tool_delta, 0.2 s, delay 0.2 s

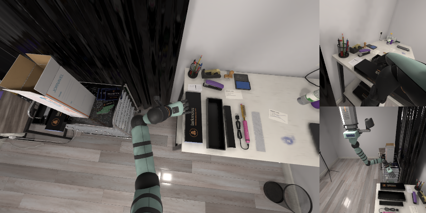R 97 702 285, 6 90 44, 98 -14 17, 96, tips 16 -23 119, 27 115 120, 5 115 124, -17 115 119, -44 121 87. Base. Camera 848, 0 93 36, 100 0 0

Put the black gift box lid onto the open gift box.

R453589493492501519500t500500500i501502499m500500501r500500500l499504495 B500500500
